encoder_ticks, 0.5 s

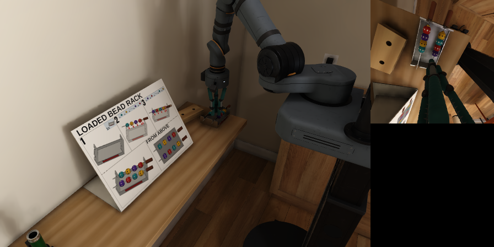R joints -31 62 48 118 -4 18 -5, 470 -79 68, -2 1 -100, -50 -87 0, 17. Torso joints 888. Base. Camera 17 854 724, 45 -68 -57, -84 -54 -2
1690,2752,2595,3389,1998,2253,1991,17,888,0,0,2048

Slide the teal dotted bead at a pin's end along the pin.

1956,2547,2695,3184,2066,2698,1473,35,887,0,0,2048
